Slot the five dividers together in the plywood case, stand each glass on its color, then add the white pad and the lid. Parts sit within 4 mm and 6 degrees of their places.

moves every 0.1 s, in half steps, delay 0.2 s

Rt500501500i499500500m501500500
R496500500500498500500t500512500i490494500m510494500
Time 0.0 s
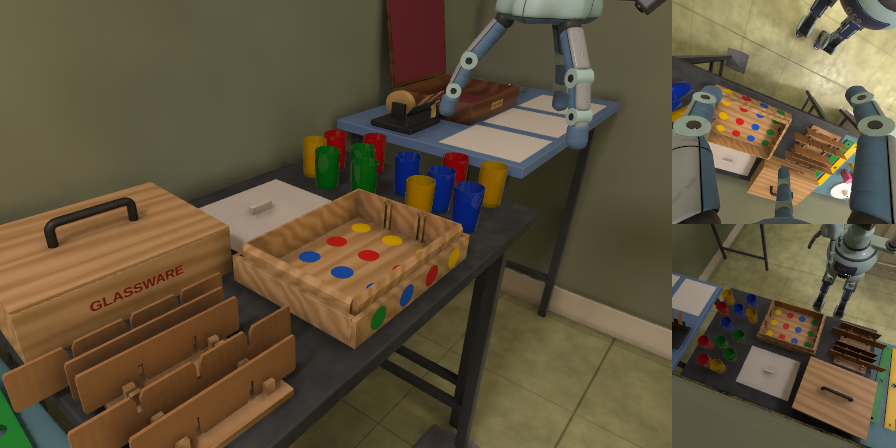C528 R550536383500600501428500430142t500418647i571541647m429541647e586445308

R488500498500496500500
R474500497500490500500t500510499i491495499m509495499
R459500496500484500500t500507499i491495499m509495499
R444500494500478500500t500506500i490495500m510495500
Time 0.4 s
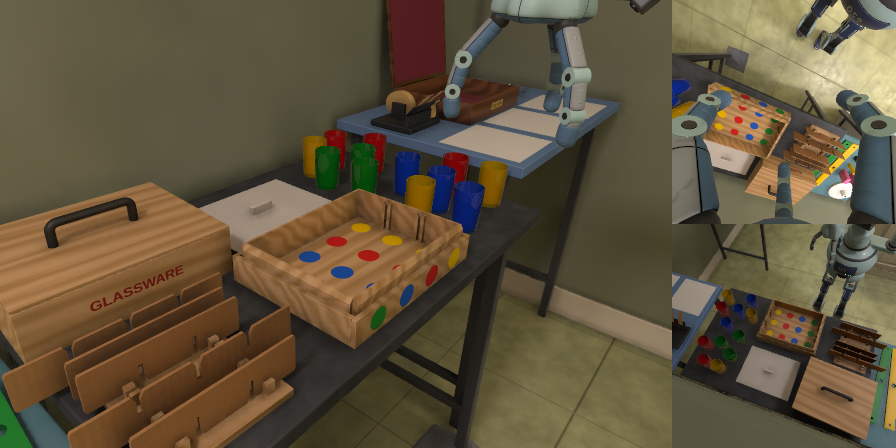C528 R548536383500600501430500428125t500429647i561535647m439535647e586445309

R432500494500474500500t500505500i490494500m510494500
R428500494500472500500t500506500i489494500m511494500
R428500494499472502500t500507500i490494500m510494500
R429500492499472502500t500508500i490494500m510494500
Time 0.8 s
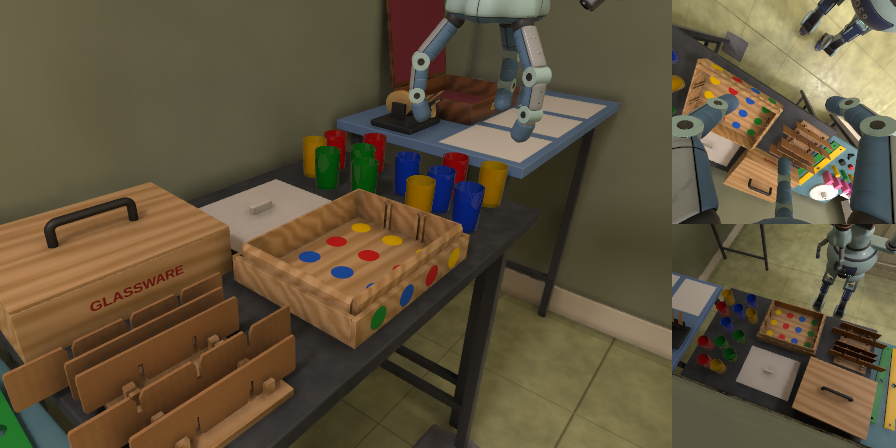C528 R535536381500600501443501418103t500437647i550529647m450529647e583446313

R429500492499474502500t500508500i490494500m510494500
R427500491500474500500t500509500i490494500m510494500
R429502492500472500500t500509500i490494500m510494500
R428500494501472503500t500511500i490494500m510494500
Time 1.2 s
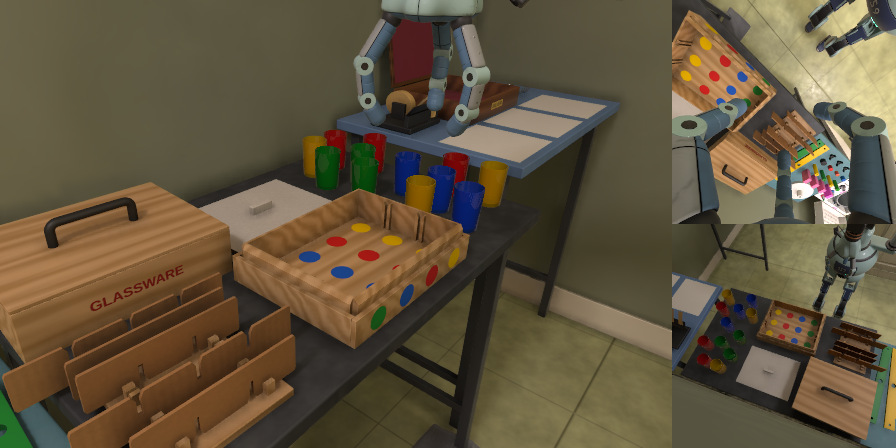C528 R521536380500600500459500409081t500445647i540523647m460523647e577448318

R428500494501472503500t500512500i490494500m511494500
R427500491499472502500t500512500i489494500m511494500
R429500492500472500500t500512500i489494500m511494500
R428504494500472500500t500512500i495497500m505497500
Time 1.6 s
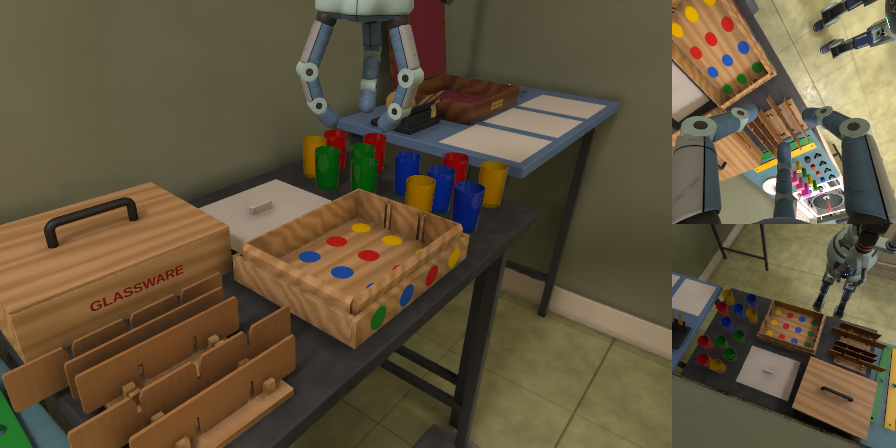C528 R504536378500600501482501402051t500460647i526515647m474515647e569451323

R428510494499472502500t500512500i495497500m505497500
R429522492499474502500t500512500
R433536493499476502500t500503499i493496498m507496498
R435546494499476502500t500508496i485491493m515491493
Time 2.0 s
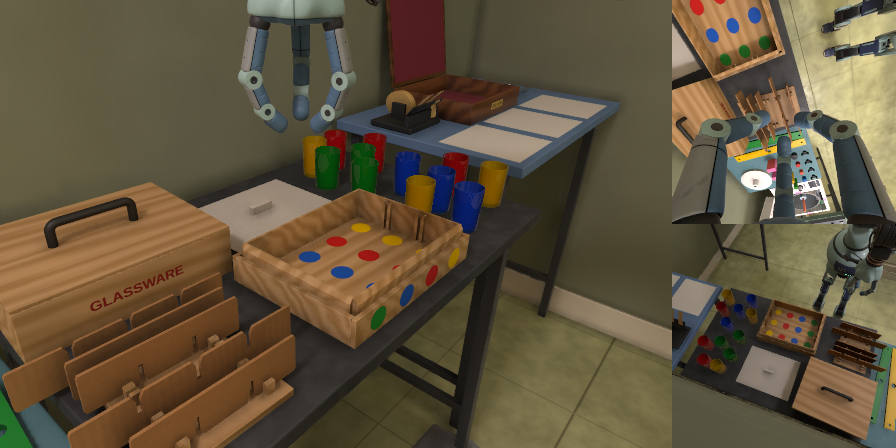C528 R488538376500600500503500400028t500475647i518511647m482511647e559455328

R437550495502476501500t500503499i497498498m503498498
R439554494502476501500t500508498i494497497m505497497
R440554492499476502500t500499503i508504504m492505504
R439554494499476502500t500498500i502501501m498501501
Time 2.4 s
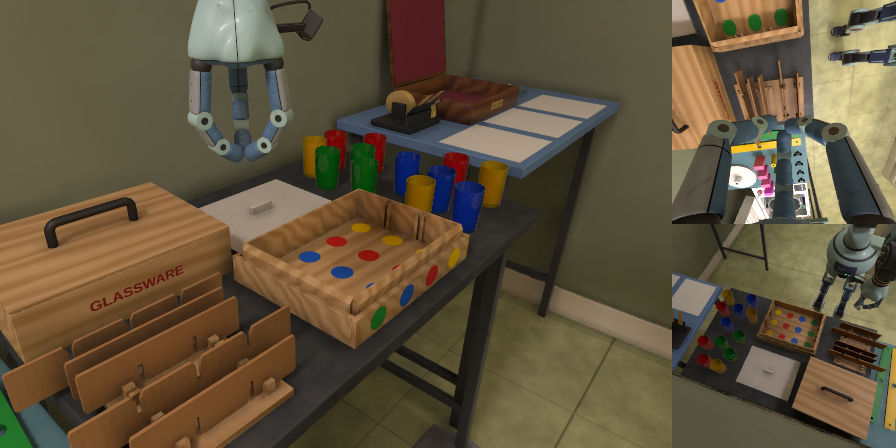C528 R474548375501600501521500402009t500483645i509505643m491505643e548462332

R441552495502478501500t500497502i507504503m494504503
R441552495502478501500
R439552494499476502500
R437554495499476502500m498501501
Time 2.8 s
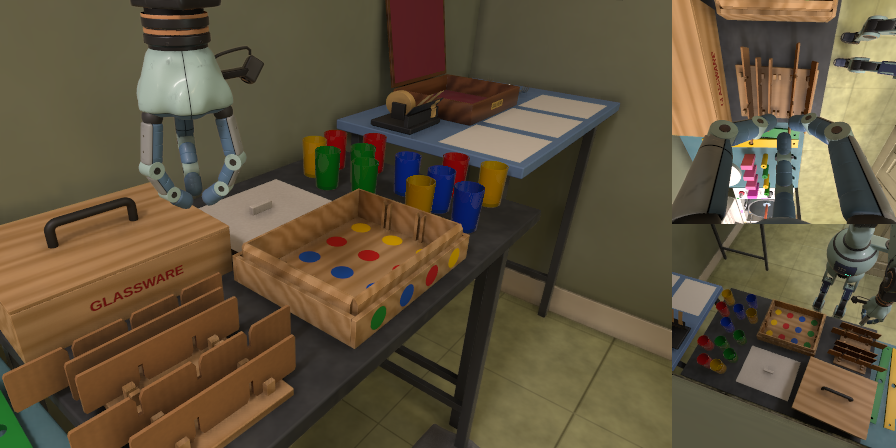C528 R461560374500600501538500407017t500482646i514508646m487508646e536472335

R438554496500476500500
R439552494502478501500
R439552494501478503500
R439552494499476502500
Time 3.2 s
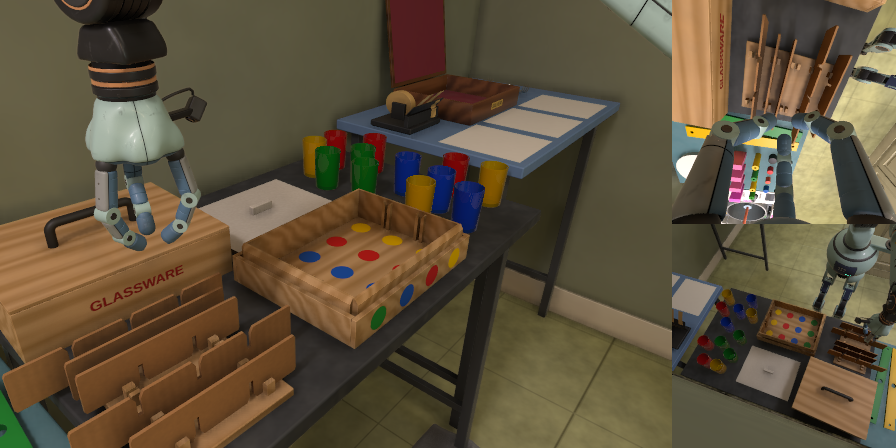C528 R447571372501600500554500416021t500482647i516509646m484509647e525485337

R439554494499476502500
R441558495500478500500
R447560496502482501500
R463560497501486503500
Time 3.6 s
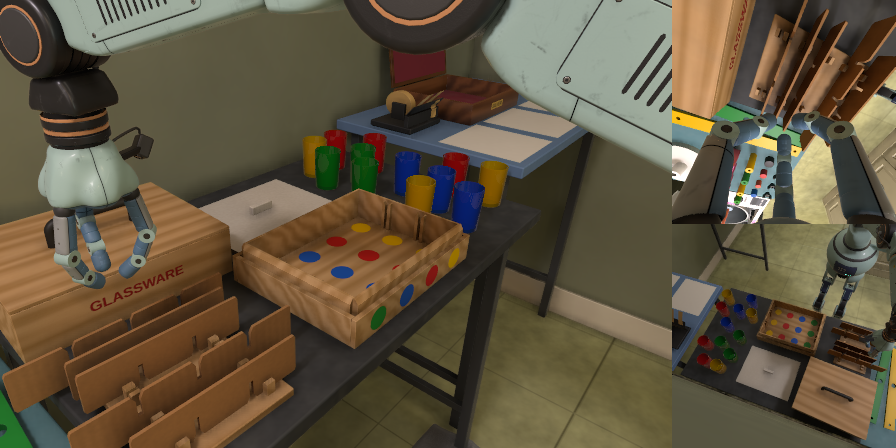C528 R436581371500600500566500425021t500482647i516509646m484509647e514503338

R479556497499492502500
R489544499500496500500
R496530500
R497516501
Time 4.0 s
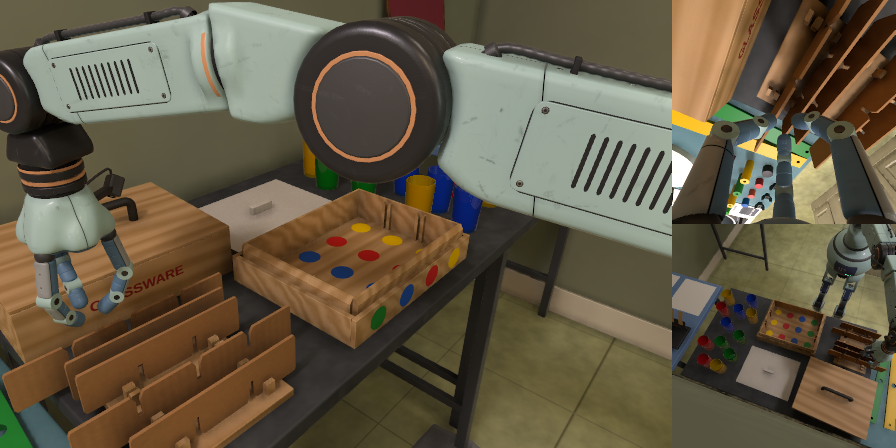C528 R427595370500600500574500433021t500482647i516509646m484509647e508523338

hold
hold
hold
R500502500
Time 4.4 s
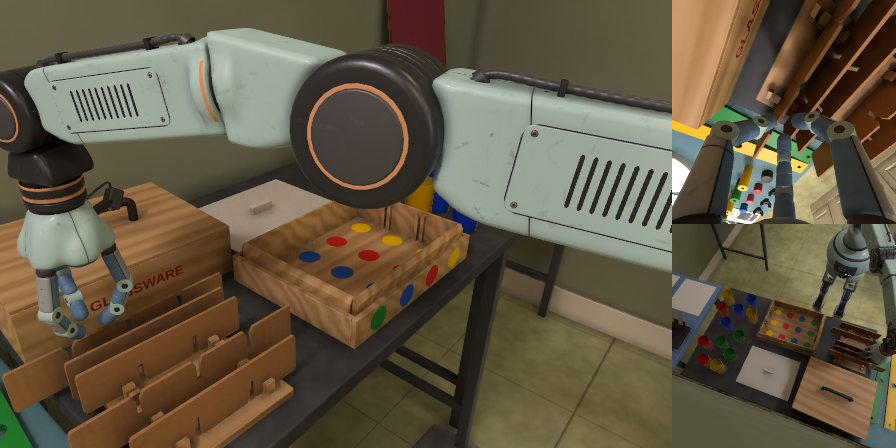C528 R427598370500600500574500433021t500482647i516509646m484509647e507528337

R497510501
R497518501
R497524501499500502500
R500524500
R500520500
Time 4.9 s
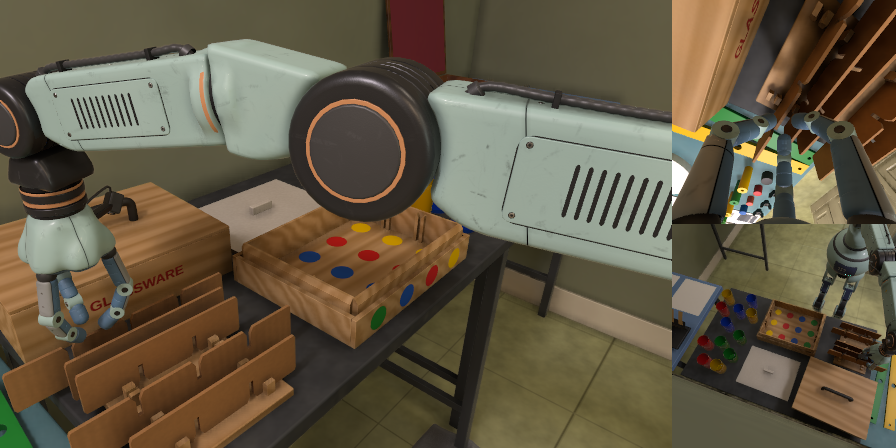C528 R427600370500600500574500433021t500482647i516509646m484509647e507531337

R497512501t500505500i496498500m505497500
R500508500
Rt500505500i496498500m505497500
R500500500t500505500i496497500m505497500
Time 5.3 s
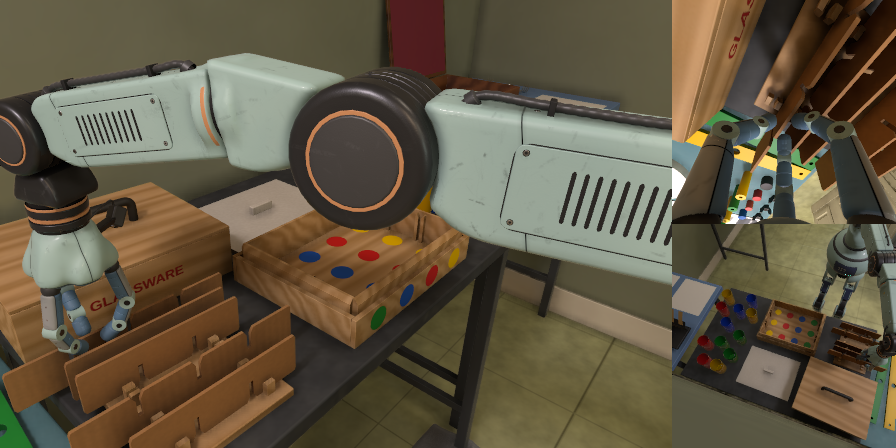C528 R426604370500600500574500433021t500482647i516509646m484509647e507533338

Rt500505500i496497500m505497500
Rt500503500i496497500m505497500
R500502500t500500499i495497499m500499499
Ri494497499
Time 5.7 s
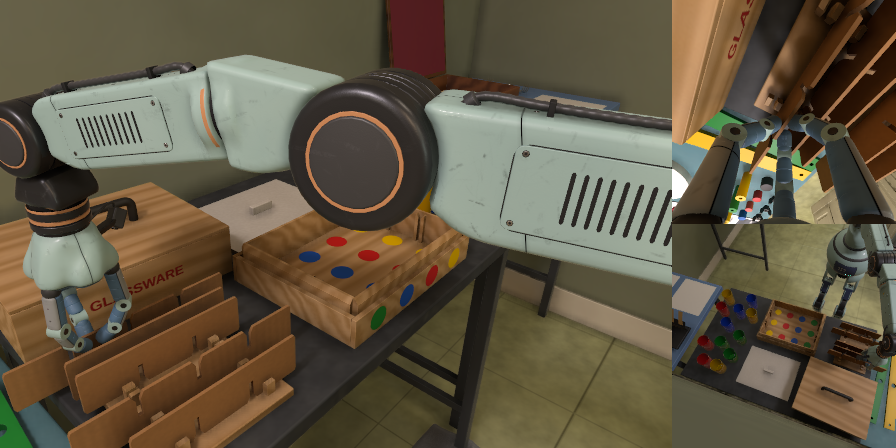C528 R426605370499600500574500433008t500488647i511506647m490506648e507533338

Ri494496499
Rt500505498i496497497m506496497
Rt500513494i486491490m516490490
Rt500521488i478486481m525485482
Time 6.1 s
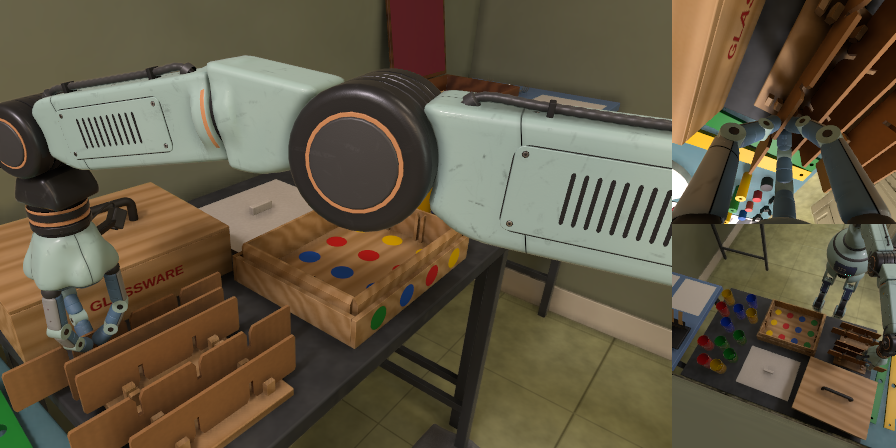C528 R426605370499600500574500433005t500487647i507505647m491506647e507533338

Rt500523486i475484478m525484479
R500496500i476485479m524485480
R500484500t500521487m525485480
R500466500
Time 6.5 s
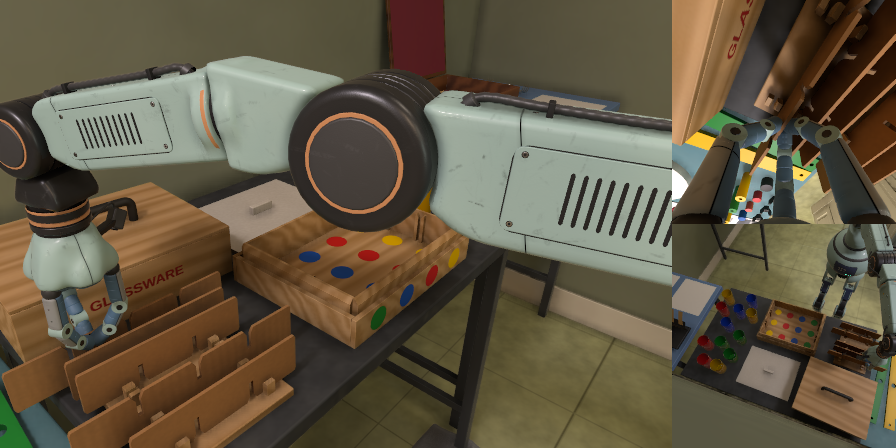C528 R426605370499600500574500433000t500490646i505504646m495504645e507533338

R502444501500502500500
R506428506500506500500
R516420513500516500500
R524426523501524498500
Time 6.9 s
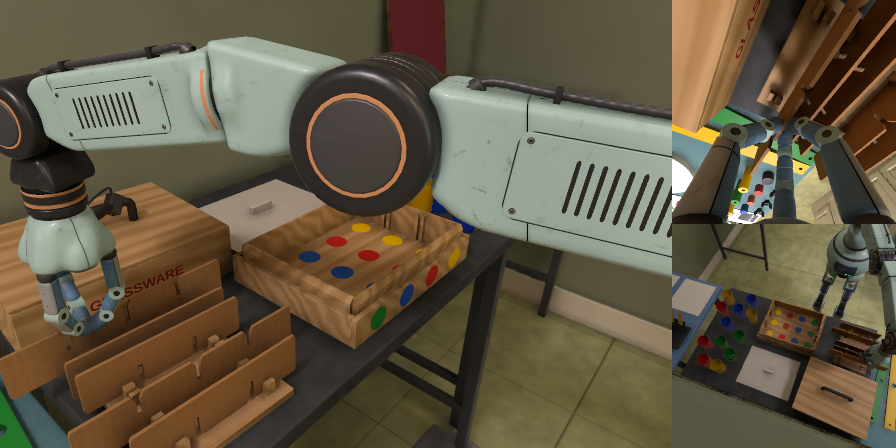C528 R426598370499600500574500433000t500490646i505504646m495504645e507529338

R532444529501532498500
R536470534500536500500
R537486537500538500500
R537496537500538500500
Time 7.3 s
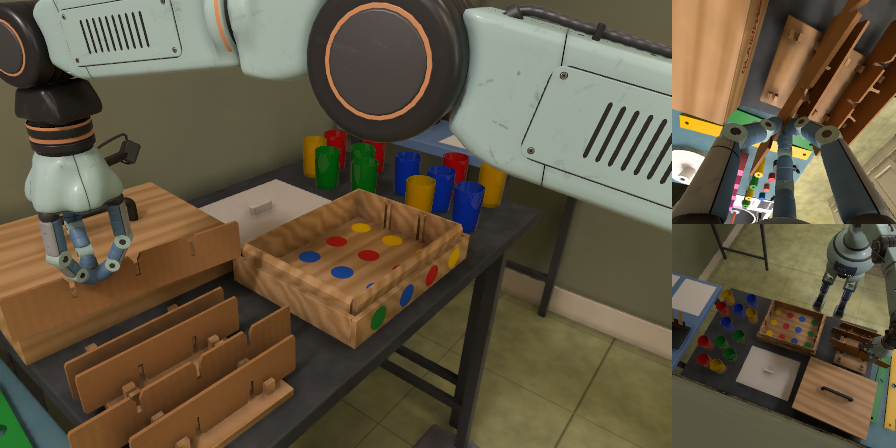C528 R430584374500600500565501424000t500490646i505504646m495504645e511515339

R537500537500538500500
R538500535500540500500
R536500534498540499500
R536498534498538499500
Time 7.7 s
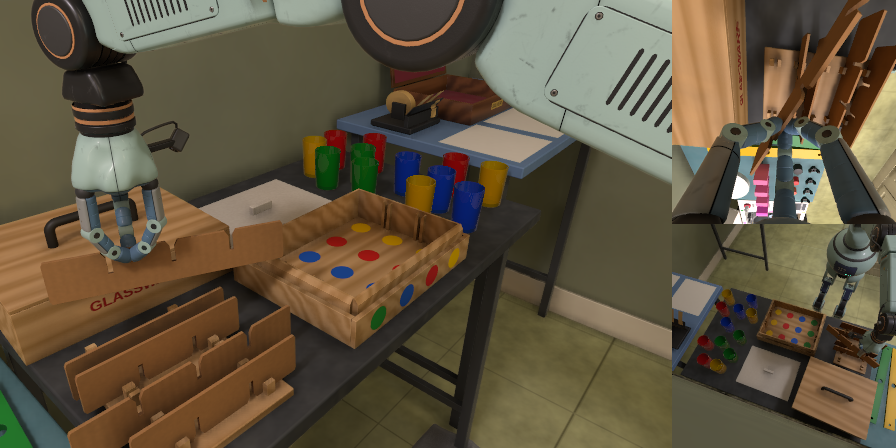C528 R439581383499600500537501407000t500490646i505504646m495504645e516505343

R535500536501538498500
R537500537501538498500
R537500537500538500500
R536500534500538500500
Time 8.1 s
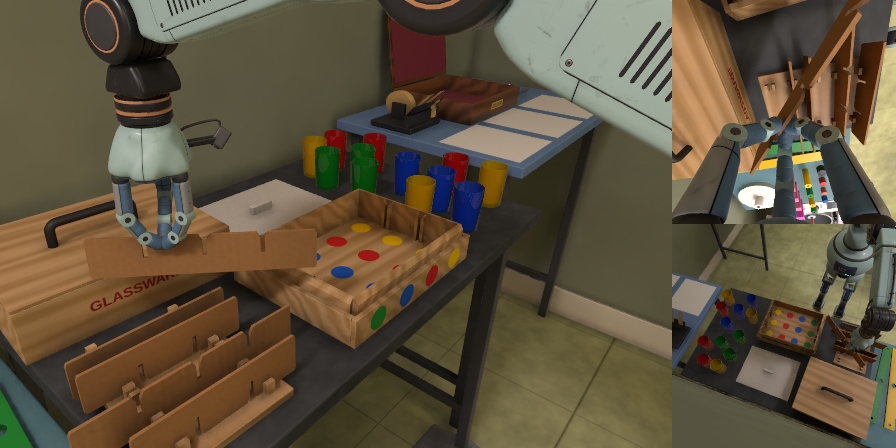C528 R447581390500600500508500400000t500490646i505504646m495504645e520501347

R535498536500538500500
R536500534500538500500
R537500537500538500500
R537500537501538498500
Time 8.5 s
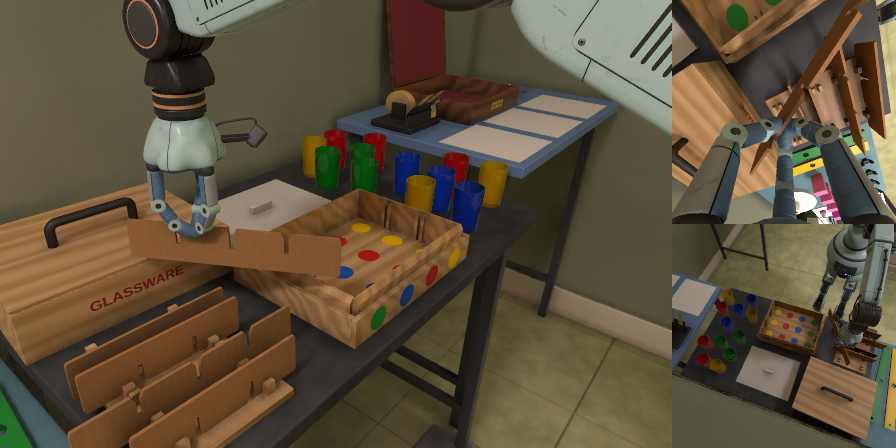C528 R454581398499600500480500402000t500490646i505504646m495504645e525497350

R537500537501540498500
R536500534500538500500
R538500535500538500500
R535500536500538500500
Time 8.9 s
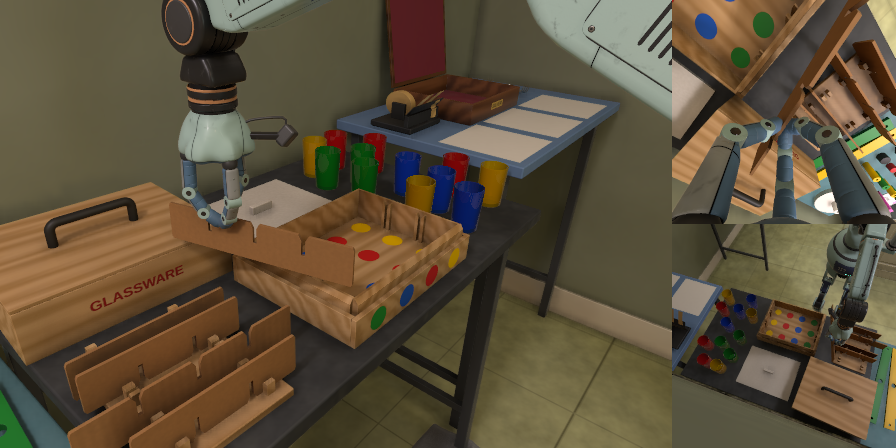C528 R462581406500600500453500412000t500490646i505504646m495504645e529495354

R535498536500538500500
R535500536500538500500
R536500534500538500500
R538500535500538500500
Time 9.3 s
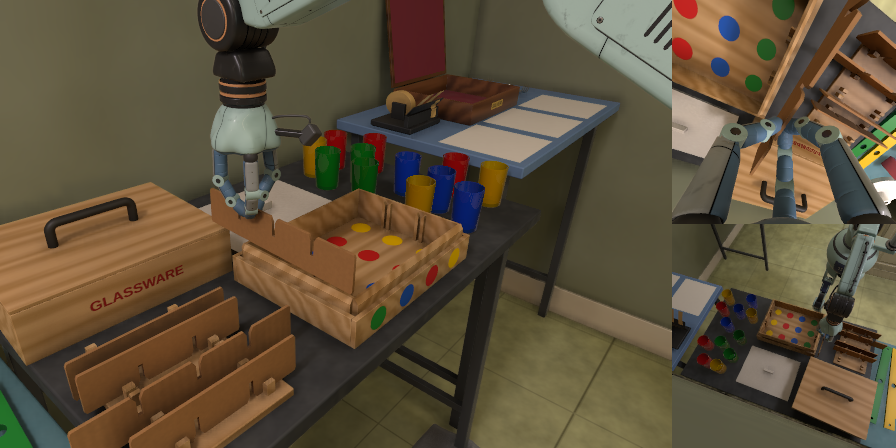C528 R470581413499600500429499429000t500490646i505504646m495504645e533494357

R535500536500538500500
R535500536501538498500
R537500537499538497500
R538500535500538500500
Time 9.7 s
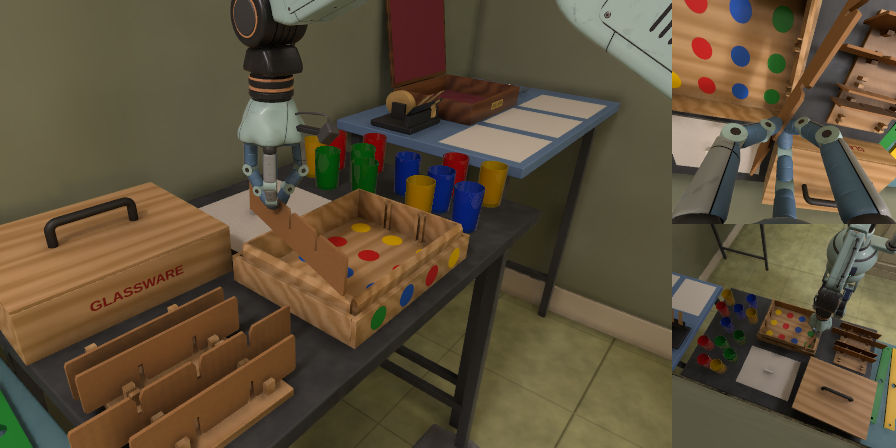C528 R478581421499600500412499452000t500490646i505504646m495504645e537493361

R536502534500538500500
R535500536500538500500
R535500536500538500500
R535500536500538500500
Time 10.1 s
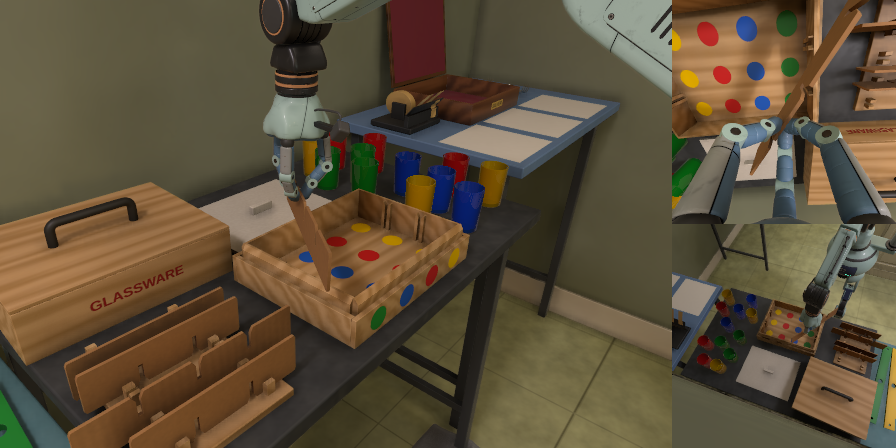C528 R486581429499600500402499479000t500490646i505504646m495504645e540494365

R535500536500538500500
R536500534500538500500
R538500535500538500500
R535500536500538500500
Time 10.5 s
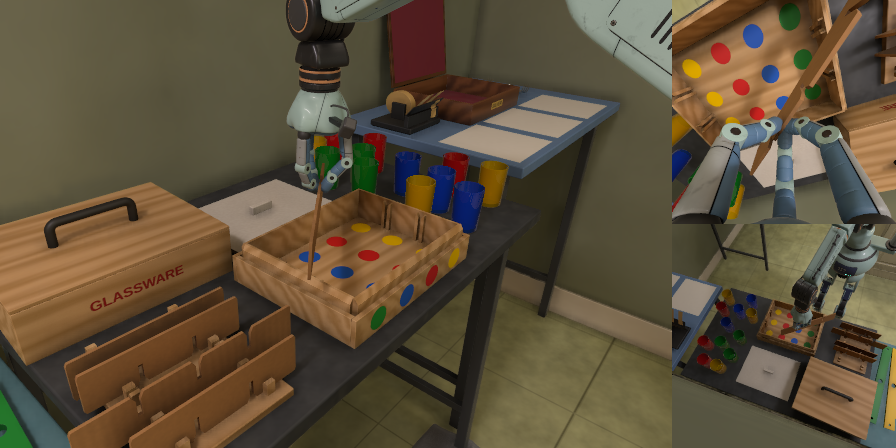C528 R494581436499600500400499508000t500490646i505504646m495504645e544495369

R535500536500538500500
R535500536500538500500
R538500535501538498500
R533500535501536498500
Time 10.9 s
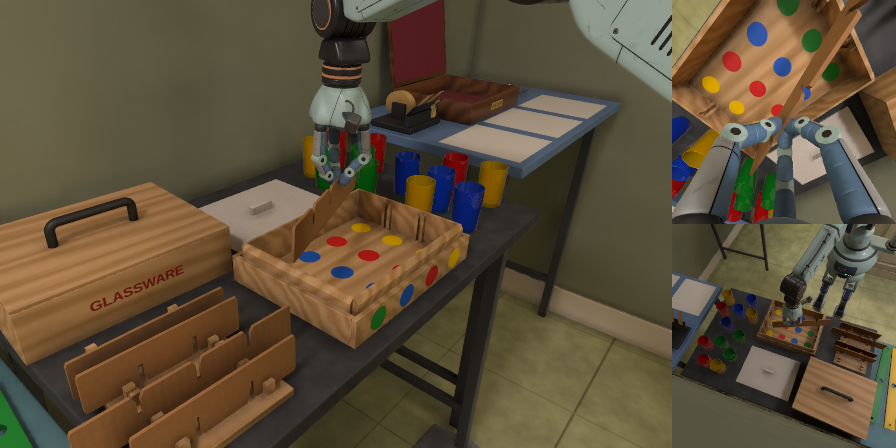C528 R502581444499600500407499536000t500490646i505504646m495504645e547498372

R527506529500530500500
R522516522500522500500
R512524511500512500500
R505528503500506500500
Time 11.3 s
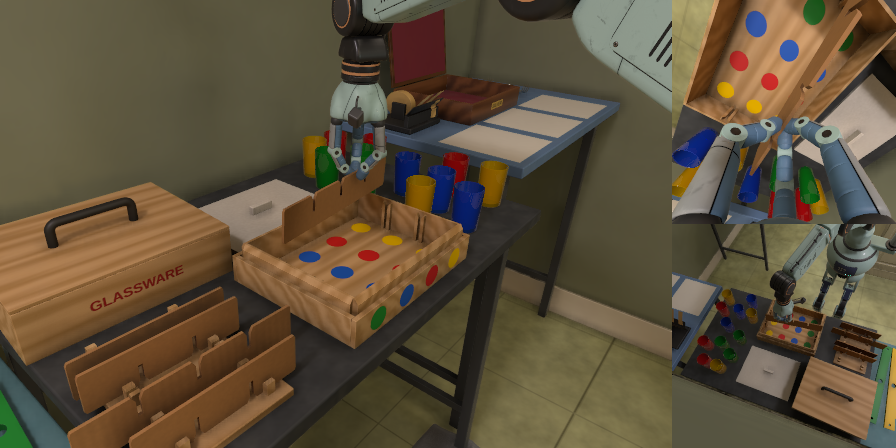C528 R509582451499600500420499559000t500490646i505504646m495504645e551502376

R500520500
hold
hold
hold
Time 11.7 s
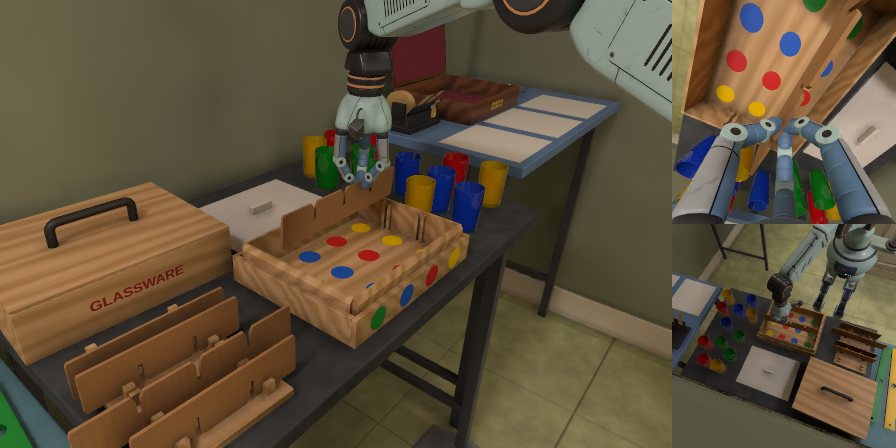C528 R511587453499600500424499564000t500490646i505504646m495504645e551504378

R496506503497502498500
R495514504492502498500
R495520504
R501518503497500501500
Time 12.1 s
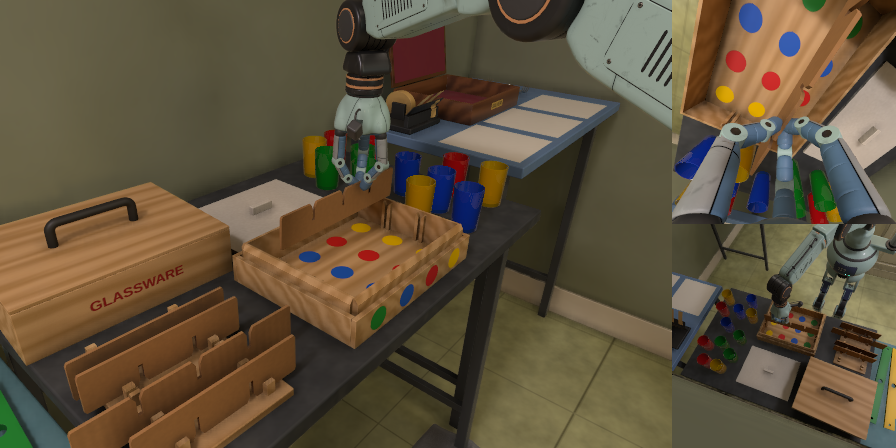C528 R510587453500600498424501565000t500490646i505504646m495504645e551506378

R503514502497500501500
R503512502
R501510503
R501508503502500501500
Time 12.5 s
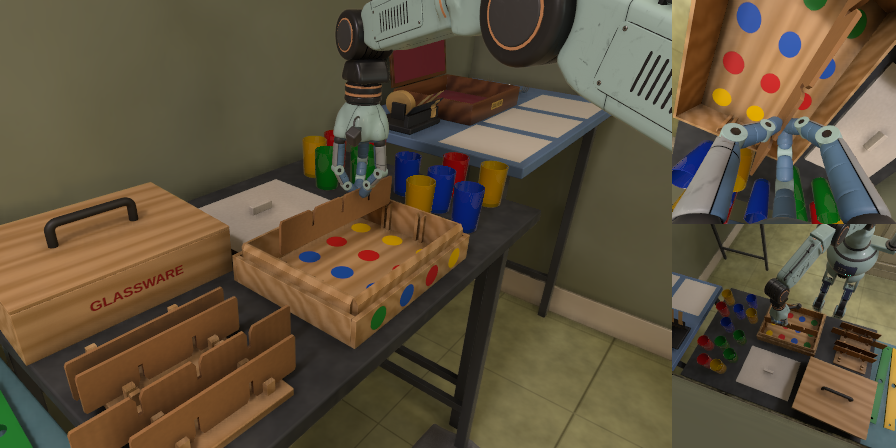C528 R511591454500600495424503565000t500490646i505504646m495504645e550512381

R500516500504500497500
R499522497505500496500
R497532496504500497500
R498536499503500499500
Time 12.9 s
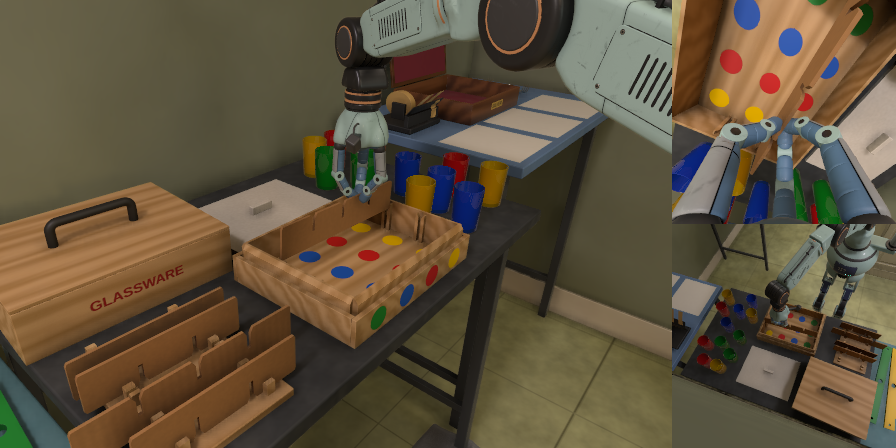C528 R511594454501600497424503565000t500490646i505504646m495504645e550513381

R500540500
R500540500
R500532500
R500520500
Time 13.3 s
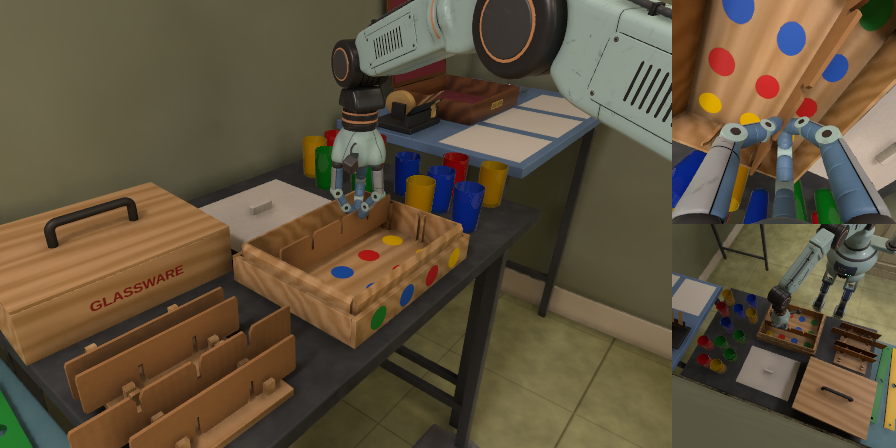C528 R510602453502600498424502565000t500490646i505504646m495504645e549515381

hold
hold
Rt500516491i481488486m519488486
R500500500t500506497i493496496m507496496
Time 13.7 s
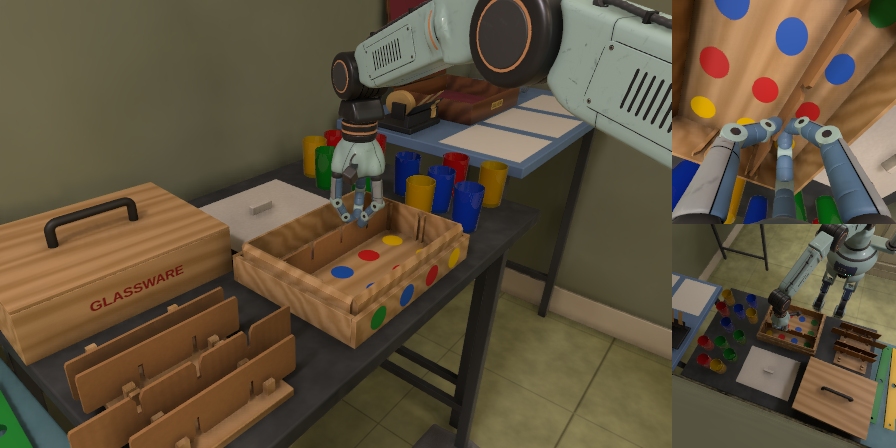C528 R510605454502600499424502565000t500490646i506504646m495504646e549517381

Rt500499500i501500500m499500500
Rt500497500i503501500m497501500
Rt500495500i504502500m496502500
R500498500t500492500i508504500m492504500
R500486500t500494500i508504500m491504500
R498472499t500498500i506502500
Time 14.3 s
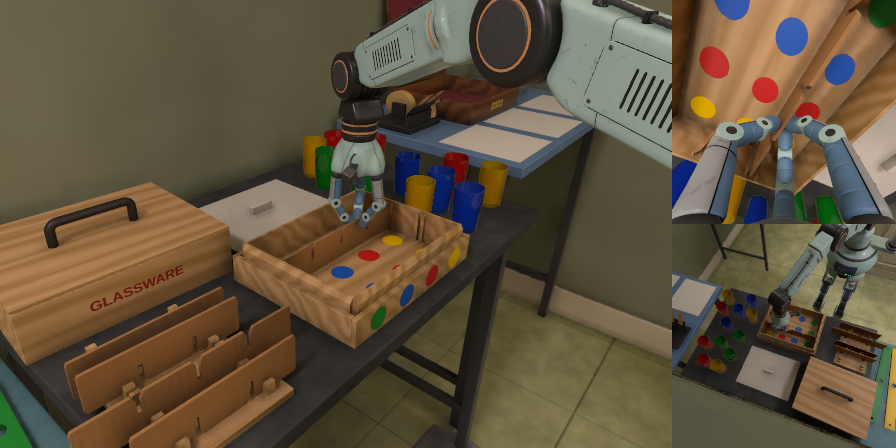C528 R510605453502600498424502565008t500485646i509506646m492507646e549517381

R497466494m497501501
R493468484t500498500i503501501m497501501
R483482461
R470494438500502500500
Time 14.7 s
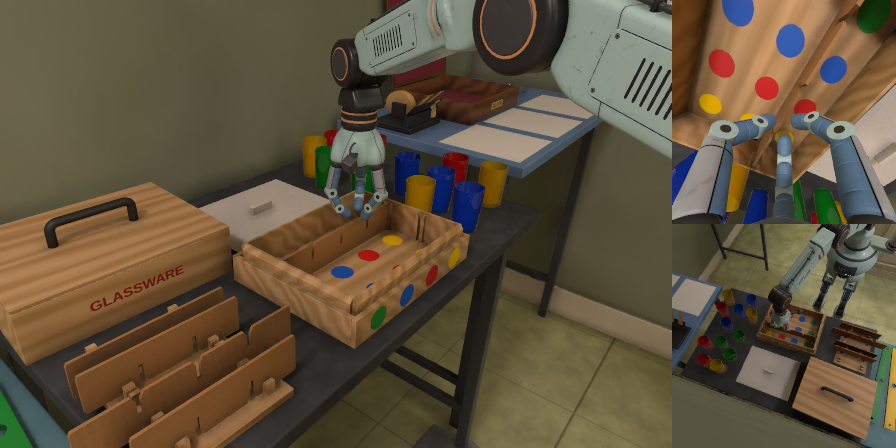C528 R510600453502600498424502565021t500481646i516509646m484510646e549514380

R462498417
R457498408
R457498405502500501500
R455500404502502501500
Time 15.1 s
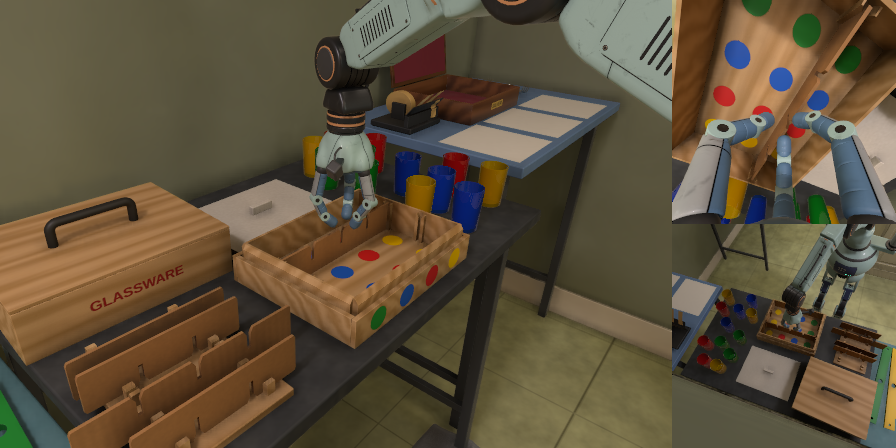C528 R503598438502600499425502566025t500479646i517510647m482510647e546502374

R458500406
R458500406
R457498405499500502500
R455498404
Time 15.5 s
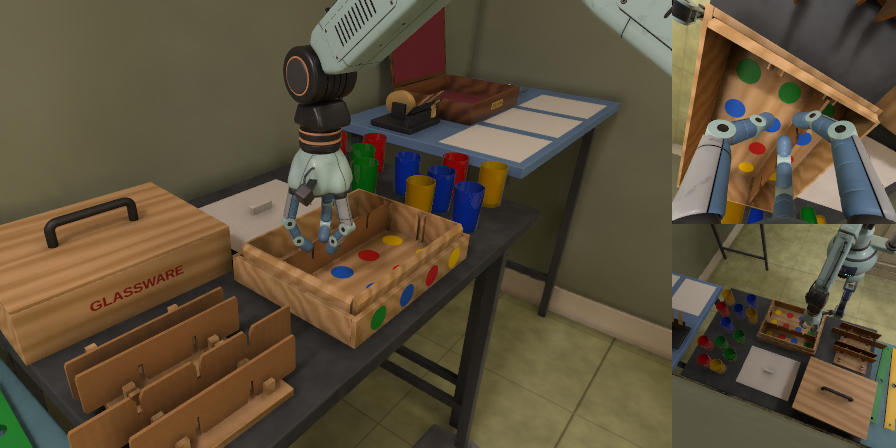C528 R495598420501600500425501566025t500479646i517510647m482510647e541490363

R457500405499502502500
R457500408
R459498413
R462500420
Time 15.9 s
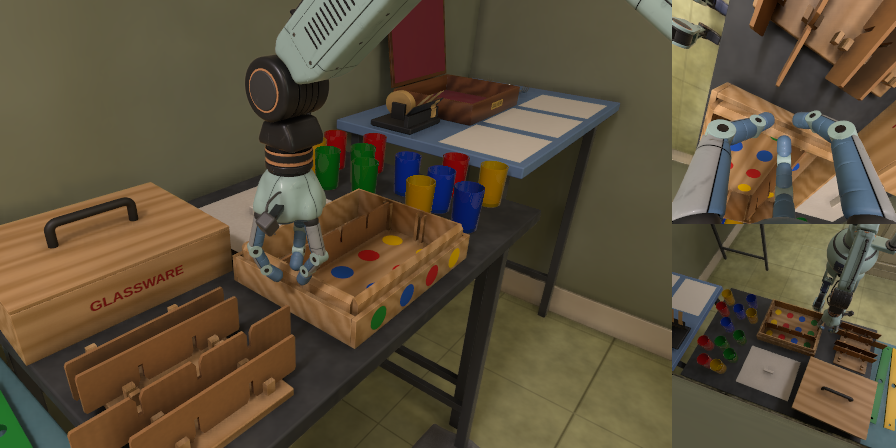C528 R484598397500600500426500567025t500479646i517510647m482510647e537483353

R473504442499502502500
R484508463
R493506484
hold
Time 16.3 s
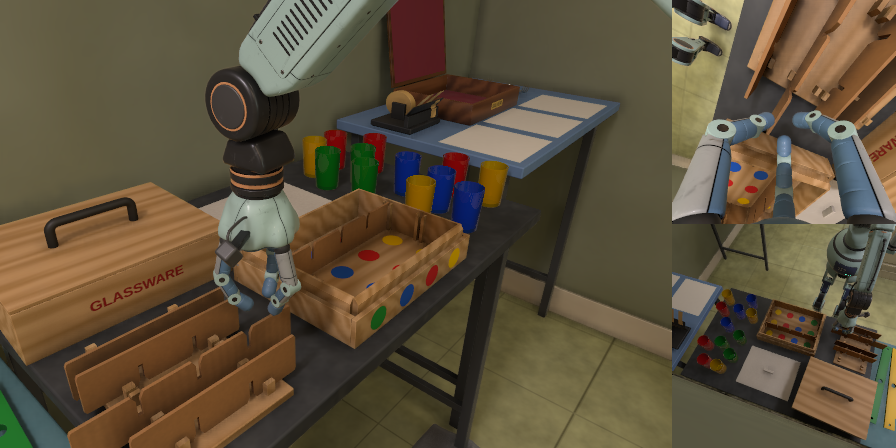C528 R477599382499600500426499568025t500479646i517510647m482510647e534481345

hold
hold
R501510498
R499522497
R499526497
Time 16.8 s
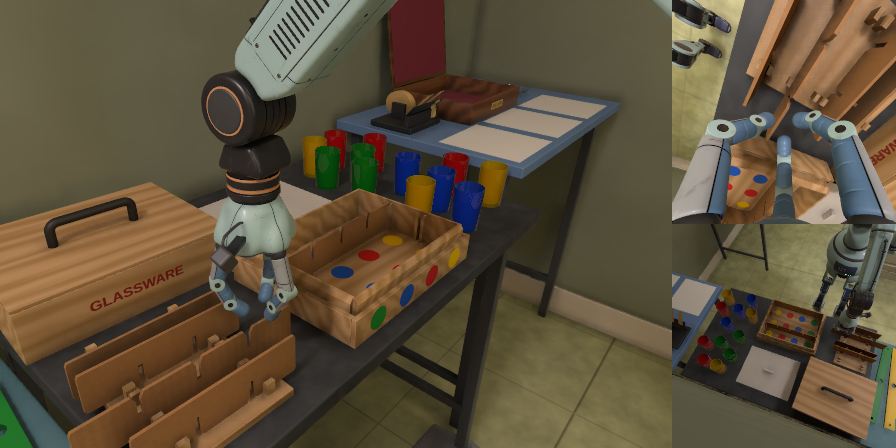C528 R476599380499600500427500568025t500479646i517510647m482510647e533481344

R500524500
R500520500
R500514500t500505500i495497500m504497500
R500508500
